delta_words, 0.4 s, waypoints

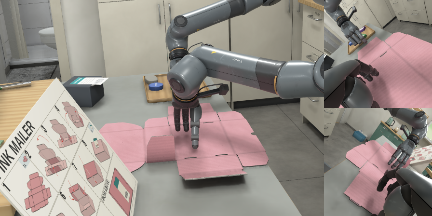R 49 518 1458, 0 99 -13, 6 -13 -99, 29, tips 17 14 110, 27 76 109, 6 44 75, -13 41 67. L 44 515 1173, 0 100 -1, 5 -1 -100, 96, tips 17 13 122, 29 -107 123, 6 -107 124, -18 -106 121. Base. Camera 1321, -2 35 94, 100 7 0

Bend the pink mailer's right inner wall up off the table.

R right 1 down 14 tipaway 0 close 7t500506499i500493499m500500500r500500499 L down 10 tipaway 0t500500500i500501500m500500500r500500500 B500500500
